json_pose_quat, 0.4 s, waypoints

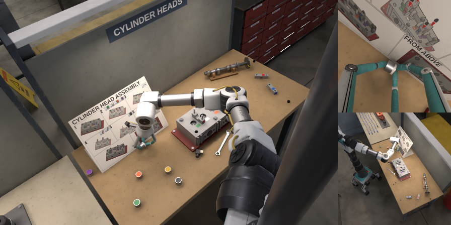R 550 -442 860, 25 -8 -96, -33 -94 -1, 19, tips 0 -29 200, 8 5 200, -8 5 199. Base. Camera 40 179 1952, 32 -58 -75, -92 -37 -10
{"arm": {"position": [0.550, -0.442, 0.860], "rotation": [0.019, 0.977, -0.168, 0.132], "gripper": 0.019, "thumb": [0.000, -0.029, 0.200], "index": [0.008, 0.005, 0.200], "middle": [-0.008, 0.005, 0.199]}, "base": [0.000, 0.000, 0.000]}

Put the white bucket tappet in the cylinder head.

{"arm": {"position": [0.526, -0.430, 0.874], "rotation": [0.028, 0.961, -0.241, 0.130], "gripper": 0.005, "thumb": [0.000, -0.020, 0.198], "index": [0.008, -0.001, 0.198], "middle": [-0.007, -0.001, 0.198]}, "base": [0.000, 0.000, 0.001]}
